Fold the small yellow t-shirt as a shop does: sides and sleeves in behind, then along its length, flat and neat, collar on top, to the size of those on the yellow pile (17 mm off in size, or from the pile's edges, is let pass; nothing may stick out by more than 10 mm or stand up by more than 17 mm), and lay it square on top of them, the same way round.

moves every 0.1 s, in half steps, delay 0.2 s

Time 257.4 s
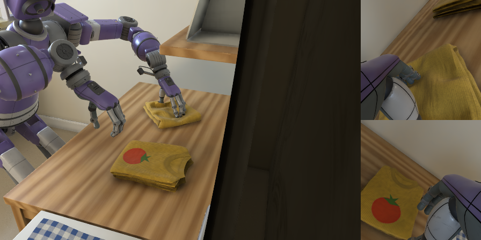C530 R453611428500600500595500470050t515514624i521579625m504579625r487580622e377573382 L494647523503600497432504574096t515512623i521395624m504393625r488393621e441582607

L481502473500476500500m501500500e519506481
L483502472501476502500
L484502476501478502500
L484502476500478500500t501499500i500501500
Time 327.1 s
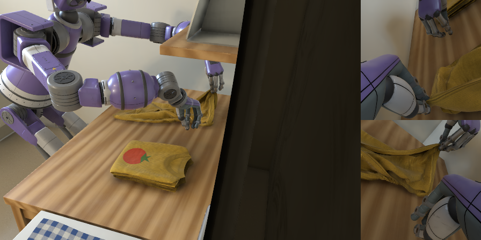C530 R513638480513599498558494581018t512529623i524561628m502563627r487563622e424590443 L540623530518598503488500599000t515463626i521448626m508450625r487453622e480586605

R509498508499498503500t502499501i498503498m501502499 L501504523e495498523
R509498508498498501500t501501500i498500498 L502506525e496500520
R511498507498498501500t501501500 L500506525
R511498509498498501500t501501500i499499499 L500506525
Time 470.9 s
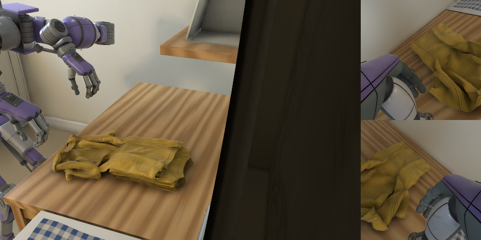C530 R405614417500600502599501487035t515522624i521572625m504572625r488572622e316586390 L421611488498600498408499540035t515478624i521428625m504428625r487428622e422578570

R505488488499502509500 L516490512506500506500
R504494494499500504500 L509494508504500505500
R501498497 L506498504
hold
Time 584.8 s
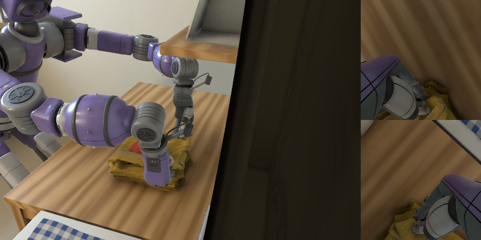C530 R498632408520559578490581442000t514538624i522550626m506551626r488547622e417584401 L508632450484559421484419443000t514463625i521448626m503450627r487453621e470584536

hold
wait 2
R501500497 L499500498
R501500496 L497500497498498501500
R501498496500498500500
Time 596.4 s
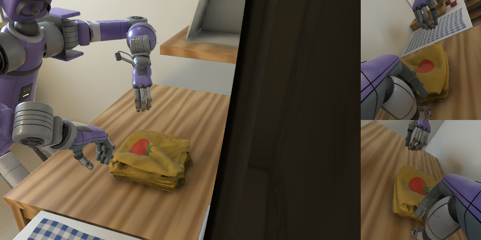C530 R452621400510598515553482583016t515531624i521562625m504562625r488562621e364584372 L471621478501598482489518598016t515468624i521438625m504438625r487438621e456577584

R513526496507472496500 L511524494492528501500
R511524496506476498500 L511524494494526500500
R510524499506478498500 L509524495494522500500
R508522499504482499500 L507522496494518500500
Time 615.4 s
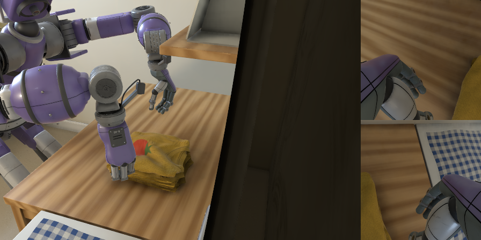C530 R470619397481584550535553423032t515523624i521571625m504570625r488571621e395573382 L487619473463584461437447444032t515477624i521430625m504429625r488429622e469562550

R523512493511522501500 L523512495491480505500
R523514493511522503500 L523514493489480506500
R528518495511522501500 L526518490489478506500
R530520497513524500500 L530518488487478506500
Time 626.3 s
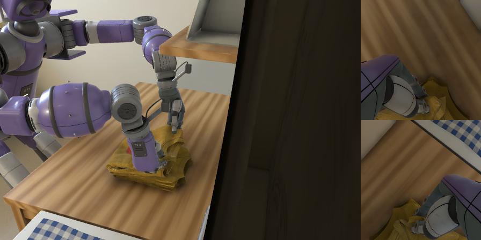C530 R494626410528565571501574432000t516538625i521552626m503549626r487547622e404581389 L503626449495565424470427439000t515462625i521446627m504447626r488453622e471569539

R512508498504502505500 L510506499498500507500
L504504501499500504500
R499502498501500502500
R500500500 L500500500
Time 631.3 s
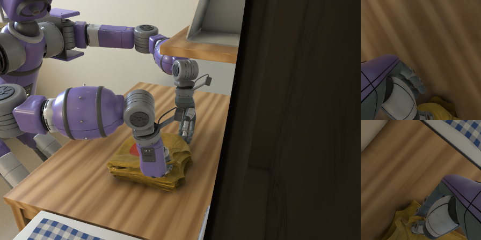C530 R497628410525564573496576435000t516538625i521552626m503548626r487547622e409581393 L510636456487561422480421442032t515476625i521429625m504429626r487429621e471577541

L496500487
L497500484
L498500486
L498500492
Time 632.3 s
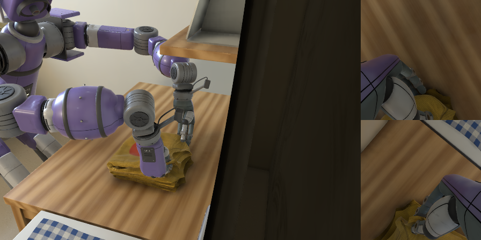C530 R497628410525564573496576435000t516538625i521552626m503548626r487547622e409581393 L509637452487561422480421442032t515476625i521429625m504429626r487429621e471578537

Lt500495500i500506500m500506500r500505500
L498498501t500496500i500505500m500501500r500505500
L499498503t500495500i500506500r500505500
L501498504t500495500i500506500r500505500
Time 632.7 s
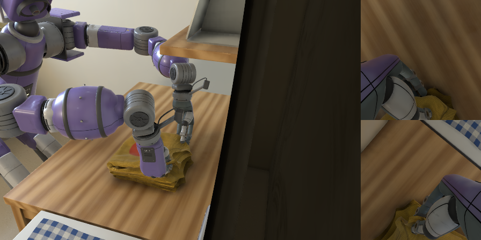C530 R497628410525564573496576435000t516538625i521552626m503548626r487547622e409581393 L509637452487561422480421442018t515469625i521436626m504437626r487436622e471578537

L501498504t500495500i500506500r500505500
L501496504t500495500i500506500r500505500e501490502
L501496504t500494500i500506500r500505500
Lt500494499i500507499r500505500
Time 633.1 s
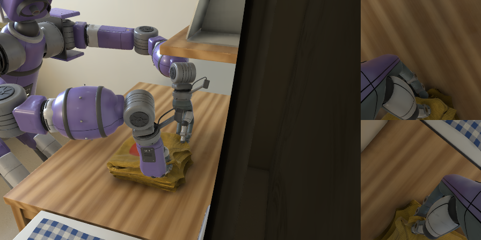C530 R497628410525564573496576435000t516538625i521552626m503548626r487547622e409581393 L509637452487561422480421442010t515464625i521443626m504436626r487442622e471577538

L501498502501500502500t500493499i500508498r500505500
Lt500491499i500508498r500505500
Lt501489497i499507498m500503499r500501500
Lt503475490i498515494m501508497r500501500
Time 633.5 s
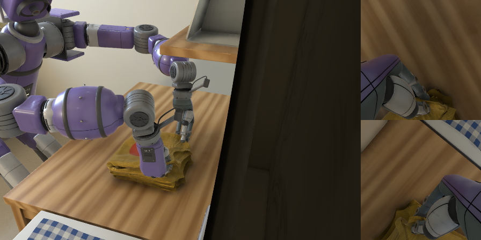C530 R497628410526564573496576435000t516538625i521552626m503548626r487547622e409581393 L509636453487561422481421441006t515462626i522447626m504436626r487448622e471576538

Lt505462480i497523489m501512495
Lt506460477i497525487m501511495
Lt506461478
Lm500508497
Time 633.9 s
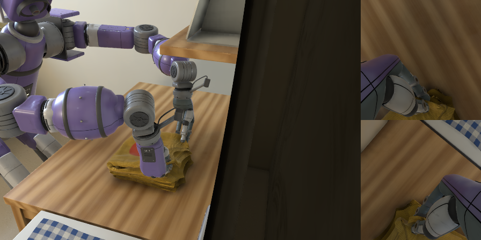C530 R497628410526564573496576435000t516538625i521552626m503548626r487547622e409581393 L509636453487561422481421441000t513458625i522447626m504441624r487449622e471576538

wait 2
R497498499499500498500 L498496501501500497500
L496490499501500496500i497525488
R494496500497500497500 L489482499501500491500
R492492502496500495500 L485478499501500489500t509465480
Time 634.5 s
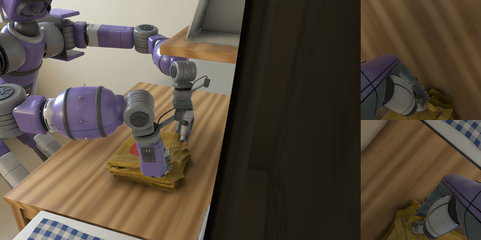C530 R496628410526564573497576435000t516538625i521552626m503548626r487547622e409581392 L509635453487562422480422441000t511456624i522447626m504441624r487449622e471575539

R489490504496500493500 L483472499502500487500t509465480
R489490504496500493500 L481470500504500486500
R486490502496498493500 L479470498504502486500
R484490503495498491500 L477472499501502485500
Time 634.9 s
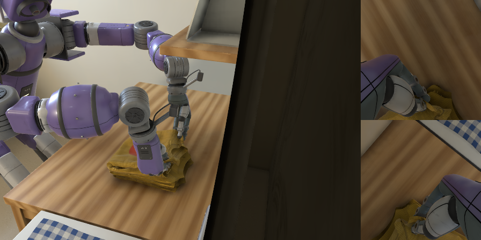C530 R495627410529565571500574432000t516538625i521552626m503548626r487547622e405581389 L506630452493564423473425440000t511456624i522447626m504441624r487449622e471571542

R484490503495498491500e475492481 L479478500502502487500
R484490503495498491500 L480482502500502487500
R484492503497498490500 L482486504498502488500
R481494506498496488500 L480492504498504488500
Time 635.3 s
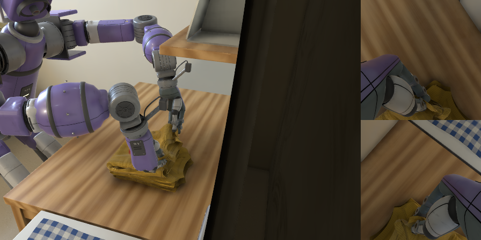C530 R491624411532566568505571430000t516538625i521552626m503548626r487547622e399580384 L501625452499566424465429439000t511456624i522447626m504441624r487449622e470567544

R478492505500494485500 L478492505496506487500e497490518
R476492504501494485500 L477492505492506488500e496490527
R478492505501492485500 L479494507490508489500
R480494504502492487500 L481496506493508490500
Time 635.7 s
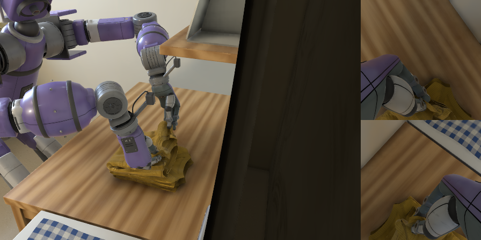C530 R487623412536563569514569429000t516538625i521552626m503548626r487547622e391581380 L497622453503563423456431442000t511456624i522447626m504441624r487449622e470565549

R484496503503492491500 L487496504493508492500
R490496501502494493500 L490496503494506496500
L494498502
hold
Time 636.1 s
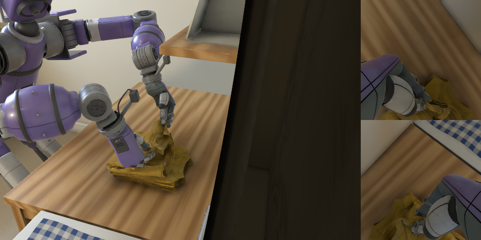C530 R483621413538559572524568431000t516538625i521552626m503548626r487547622e385582377 L493621454503558419448432449000t511456624i522447626m504441624r487449622e469566553

hold
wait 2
R496500501501498497500 L498500501499500498500
R494498500501498496500 L494498502499502496500
R490496501498496494500 L490496501498504492500
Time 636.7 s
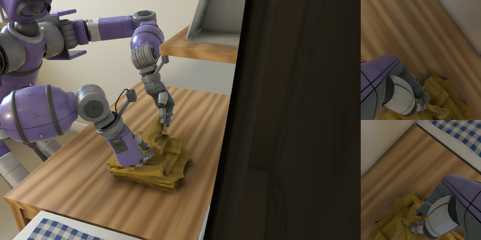C530 R483621413538558572526568432000t516538625i521552626m503548626r487547622e385582377 L493621454502558418447431450000t511456624i522447626m504441624r487449622e469566553

R487496504497494490500 L486494502497508490500
R482494504498490488500 L482494504496510489500
R478492503498488486500 L478494505498510486500
R476492504497486484500 L477494505497514484500
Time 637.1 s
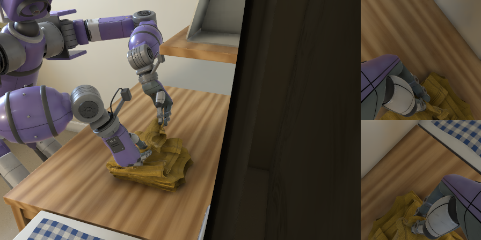C530 R481620413538557573532566432000t516538625i521552626m503548626r487547622e380583375 L490620455502556417441434453000t511456623i522448626m504441624r487449622e468566556

R474494504497484484500 L472492505495516485500
R472492505497482484500 L473492507495518485500e495524523
R470492505496482482500e457496491 L473492507495520483500e493534530
R472492505498480482500 L473494507495520483500e492534528
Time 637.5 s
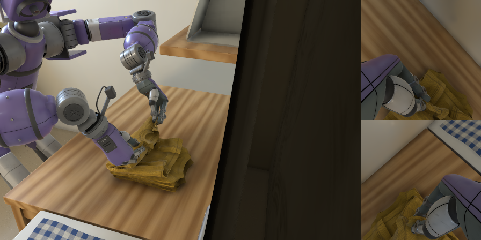C530 R475619414536554576547560435000t516538625i521552626m503548626r487547622e372584373 L485618456500554416429440462000t511456623i522448626m504441624r487449622e467568560

R472492505499478484500 L470492505495520485500
R472494505498478486500 L473494507495522485500
R474494504498478486500 L475494506495522485500
R475494506498478486500 L473496507496522487500
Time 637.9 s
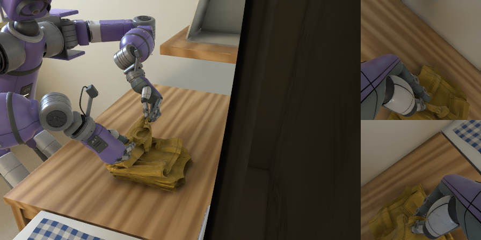C530 R469617416531551580563551442000t516538625i521552626m503548626r487547622e364583372 L478617457493551414418449476000t511456623i522448626m504441624r487449622e466573566

R474496504498478486500 L475496506496522489500
R472496505498476486500 L475496506496524489500
R472494505498474486500 L472494505496526487500
R472494505498474488500 L473494507498526486500
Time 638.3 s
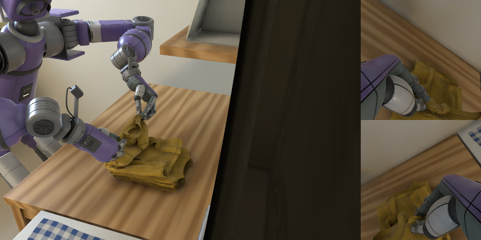C530 R463616417523550583577543453000t516538625i521552626m503548626r487547622e358584372 L472616458484550415410457492000t511455623i522448626m504441624r487449622e463574571

R472494505496472489500 L471496507498528488500
R472496505496470487500 L473494507498528488500e489492518
R473496507496470487500 L472494505498530488500e490490516
R471496507496470489500 L472496505498530488500e491488518
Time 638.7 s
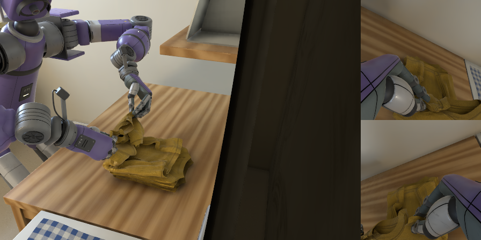C530 R456614418511550586589534469000t516538625i521552626m503548626r487547622e354584372 L466615460472550418407466511000t510455623i522448626m504441624r487449622e461574576

R473496507496470489500 L473496507496530489500e490490514
R473498507496470489500 L473498507496530489500e491490511
R475498506499470490500 L475500506496530489500e493488511
R475500506499470490500 L475500506497530490500e495482504
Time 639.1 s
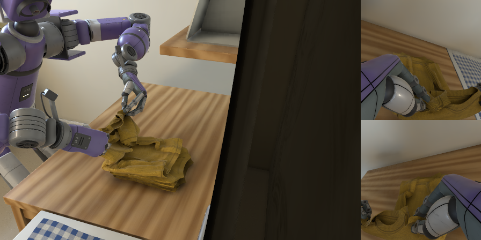C530 R449614420496552585596525489000t516538625i521552626m503548626r487547622e353585372 L459614461459552425409475532000t510455623i522448626m504441624r487449622e459572579

R475502508498470488500 L475500506497530490500
R475502508498470488500 L475502506497528490500
R475504508499470490500 L475504506496530489500m501509496
R475504508501470489500 L475504506494530489500
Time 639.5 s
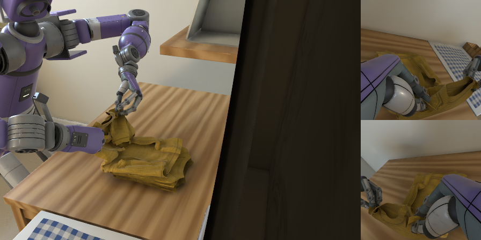C530 R443614421482554582598516511000t516538625i521552626m503548626r487547622e354587372 L453614462448554434417483553000t510455623i522448626m504440624r487449622e458568580

R475504508500470487500 L474504504494530489500e504436473
R477504507498472488500 L474506504494528489500
R477504505498472488500 L477506505496526487500e502416449
R477506507500474487500 L479506507496526487500e502440453
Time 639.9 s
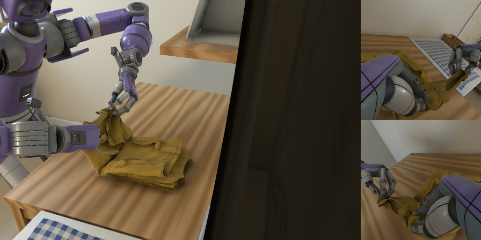C530 R437615423470557577594507532000t516538625i521552626m503548626r487547622e356589372 L447615464439556444429493570000t510455623i522448626m504440624r487448622e459556575

R477508507500476485500 L477508505496526487500
R479508507498476486500 L477508505496524487500e503484478
R479506507498476486500 L478506505496522487500e503496484
R480506509499478484500 L478508505495522485500e504502492
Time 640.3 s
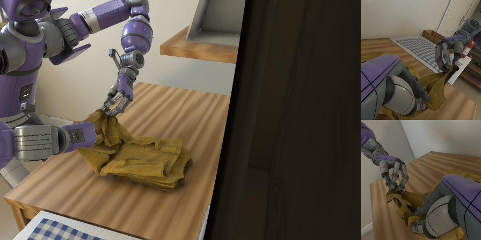C530 R432616424462561570587498550000t516538625i521552626m503548626r487547622e357591373 L442616465435561454444502583000t510455623i522448626m504440624r487448622e460547568

R481508506501478483500e500498500 L478508505493522483500e504510501
R479510507500478481500e500498500 L479510507490522482500e505520503
R479512507502480479500 L479512507488522483500e506526506
R477514507502480479500 L478514505488520481500e506532513
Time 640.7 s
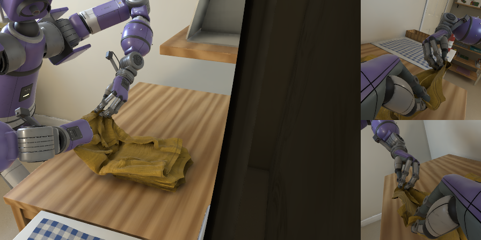C530 R427618426459566563576487564000t516538625i521552626m503548626r487547622e357591373 L437618467436566462459512590000t510454623i522448626m504440625r487448622e461549568

R478514505503482476500 L478514505487518479500
R479514507503484476500 L479514507487516479500
R479514507503484476500 L479514507486514481500
R481514506503486478500 L483514505486512481500
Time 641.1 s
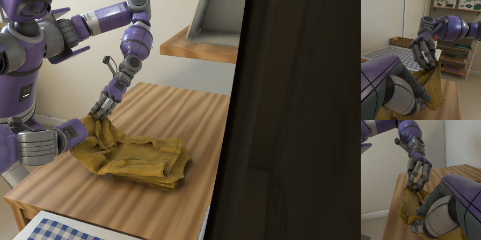C530 R423621427462572558563474573000t516539625i521552626m503548626r487547622e355592373 L432621468440572464476526593000t510454623i522448626m504439625r487448622e462556570

R484514503502490480500 L485514505488510483500
R486512502503492482500 L487510504491508484500
R489508504501494485500 L489508504491506486500
R492506502501496489500 L492508502493504492500
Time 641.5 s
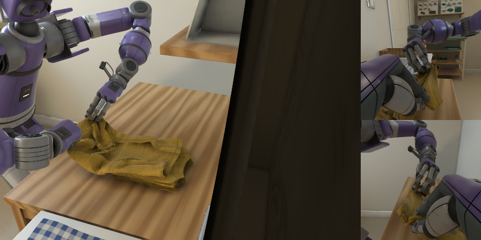C530 R419625428469576557551463578000t516539625i521552626m503548626r487547622e352593373 L429625469447576462488537592000t510454623i522448626m504439625r487448622e462563573

R494504500500498494500 L494504502496502495500
hold
hold
hold
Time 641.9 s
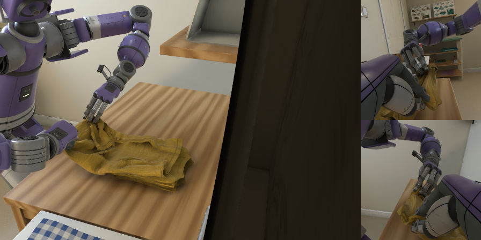C530 R418626429474578557546458579000t516539625i521552626m503548626r487547622e350593373 L427626469451578460493542591000t510454623i522448626m504439625r487448622e461566574

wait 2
R504500499 L502502499 B499500500
R508500498 L506502498 B497500500
R509500495 L510500497 B495500500
R511500494 L513498494 B493500500
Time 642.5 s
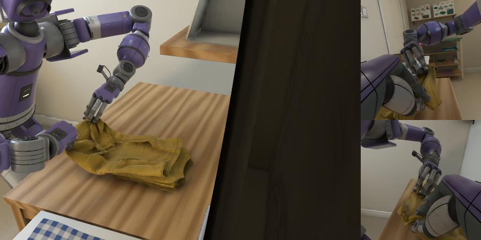C530 R418626429473578557546458579000t516539625i521552626m503548626r487547622e350593373 L427626469451578460493542591000t510454623i522448626m504439625r487448622e461566574

R515500493 L517500493 B491500500
R518500492 L518500492 B489500500
R522500491 L521500493 B488500500
R522498491 L522500491 B487500500
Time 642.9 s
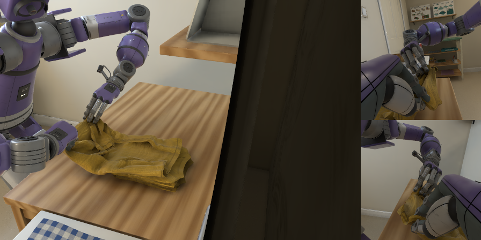C530 R418626428473578557546459578000t516539625i521552626m503548626r487547622e350595375 L427626469451578460493542591000t510454623i522448626m504439625r487448622e458564574

R525500488 L526500490 B486500500
R527500487 L528498489 B485500500
R527500487 L528498489 B485500500
R527500487 L529500486 B484500500
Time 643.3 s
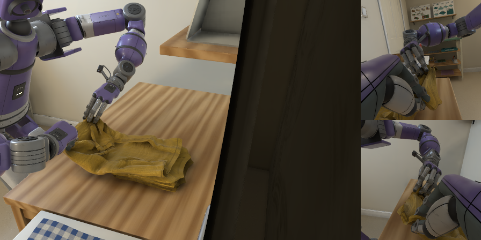C530 R418626429473578557546458578000t516539625i521552626m503548626r487547622e350597378 L427626469451578460493542591000t510454623i522448626m504439625r487448622e454563573

R527500487 L529500486 B484500500
R530498488e528500503 L528500489 B484500500
R528498489 L526500490 B485500500
R527500487 L528500489 B485500500
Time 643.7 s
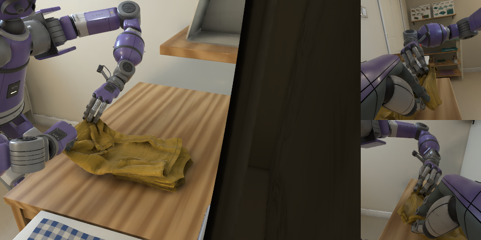C530 R418626429473578557546458578000t516539625i521552626m503548626r487547622e349598382 L427626469451578460493542591000t510454623i522448626m504439625r487448622e449561572

R524502488 L526500490 B486500500
R522500491 L522500491 B487500500
R520500491 L520500491 B489500500
R518500492 L518500492 B490500500
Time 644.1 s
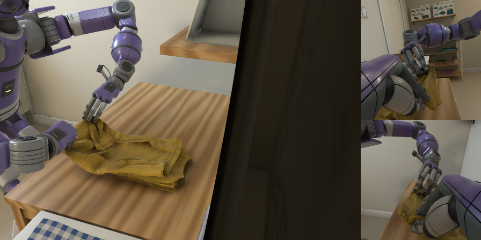C530 R417626429473578557546458578000t516539625i521552626m503548626r487547622e349599386 L427626469451578460493542591000t510454623i522448626m504439625r487448622e444560571

R515500493 L515500495 B492500500
R513500494 L513500496 B493500500
R509500495 L510500497 B495500500
hold
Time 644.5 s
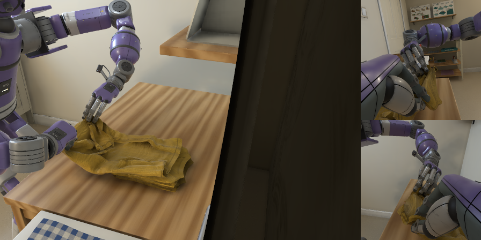C530 R417626429473578557546458579000t516539625i521552626m503548626r487547622e350600388 L427626469451578460493542591000t510454623i522448626m504439625r487448622e441560571

R502500499 L502502499
hold
hold
hold
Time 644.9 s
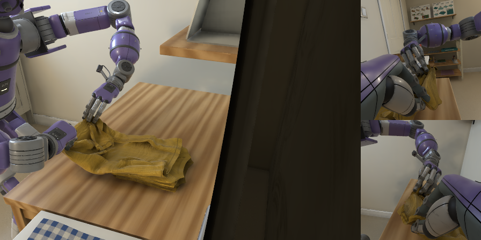C530 R418626429473578557546459579000t516539625i521552626m503548626r487547622e350600389 L427626469451578460493542591000t510454623i522448626m504439625r487448622e441560571

R498504501499500496500 L496504501499500496500
R494510500500500494500 L494510502496500493500
R490518501502498487500 L490516503493502490500
R485522500501498483500 L487524504491502486500
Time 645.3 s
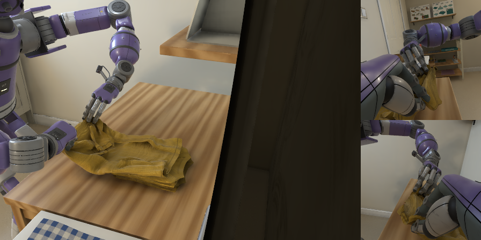C530 R417627429475579557545458579000t516539625i521552626m503548626r487547622e349600388 L426627469453578459494543590000t510454623i522448626m504439625r487448622e441562572

R484526501500498481500 L485528505490502482500
R484530503502498479500 L483530505489502480500
R484528503502500479500 L487528504490502482500
R485526500500500481500 L487526504493500483500
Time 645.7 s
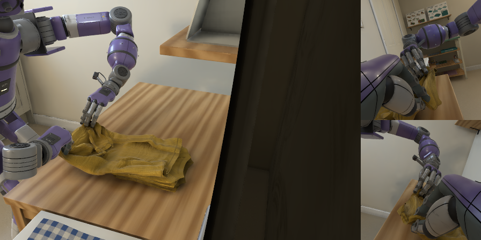C530 R414633429486581557537451579000t516539625i521553626m503547626r487547622e343603388 L423633470463581454501550587000t510454623i522448626m504439625r487448622e440570576

R487524500501498483500 L489524504493500483500
R490522501499498484500 L488522502493502485500
R490524501499500484500 L490522503493500485500
R490524501499500484500 L490524503493500485500
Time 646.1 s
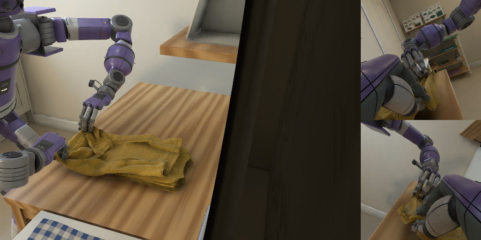C530 R412638430497582557529446579000t516539625i521553626m503547626r487547622e338605388 L421638471472582450508554584000t510454623i522448626m504439625r487448622e439578579

R490522501497500484500 L490524503493500485500
R490520501497500484500 L492522502495500485500
R492518501500500485500 L492518502496500487500
R494516500499500490500 L494514502496500489500
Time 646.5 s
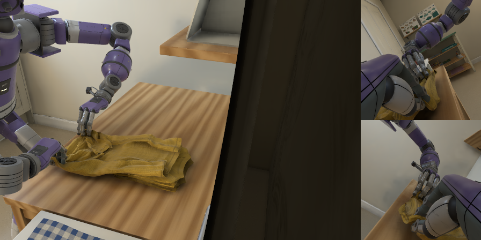C530 R410643430508582556522444580000t517539625i521553626m503547626r487547622e333606388 L420643471482582446514556581000t510454623i522448626m504439625r487448622e437586582

R496512499498500494500 L497512503498500492500
R498508501498500494500e497496499 L496508501498500494500
R498504501e499496498 L498504501
Re499498498
